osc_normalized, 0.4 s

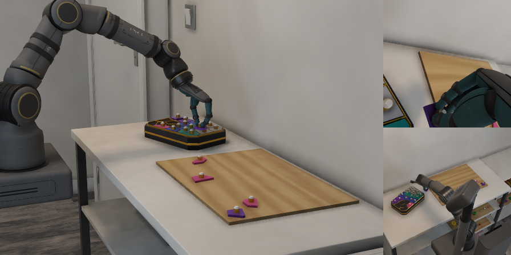R 566 7 88, 0 1 -100, 57 -82 0, 6, tips 13 30 104, 18 48 105, 3 50 105. Base. Camera -118 -1612 513, 36 90 -24, 93 -38 -1

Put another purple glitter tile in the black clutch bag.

[-0.067, 0.620, 0.001, -0.009, 0.005, -0.358, 1.00, 0.000, 0.000, 0.000, -0.004, 0.002, 0.004, 0.000, 0.000, 0.000, 0.000, 0.000, 0.000]
